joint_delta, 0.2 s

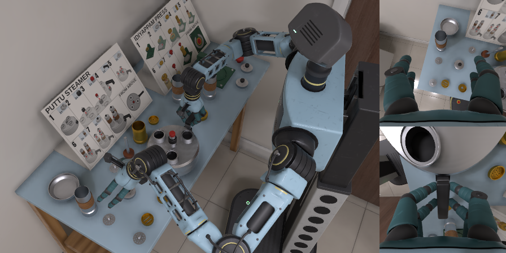R joints 58 33 -71 106 63 -97 81, 431 -94 864, 3 -1 -100, 97 -25 3, 17, tips 19 -16 130, 19 17 131, -19 17 131, -19 -16 130. L joints 39 63 -28 113 56 -81 122, 555 322 1011, 58 -2 -82, -4 -100 0, 112, tips 19 66 131, 19 -66 131, -19 -66 131, -19 66 131. Torso joints 693. Base. Camera 187 820 2022, 16 -59 -79, -96 -26 0

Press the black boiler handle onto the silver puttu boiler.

R492503498497494512498485t500529485i500454465m500455465r500542468 Lt500500500i500500500m500500500r500500500 B500500500
